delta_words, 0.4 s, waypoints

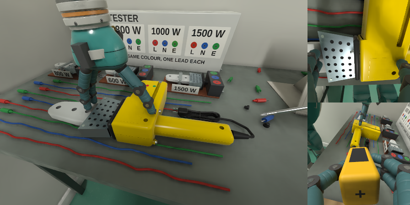R 350 86 131, -89 43 15, 4 -26 96, 35, tips 0 -25 144, 12 27 146, -12 27 146. L -79 171 198, 7 100 -1, 97 -7 -24, 126, tips 0 76 145, 12 -75 147, -12 -74 147. Base. Head 14 40. Camera 244, 0 64 77, 100 0 0

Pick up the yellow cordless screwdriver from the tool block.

R left 89 down 37 away 20 tipnear 7 cw 3 tipleft 10 close 15t500540478i500466486m500466485 L left 7 down 12 near 1 tipleft 4 close 7t500477507i500501500m500500500 B500500500
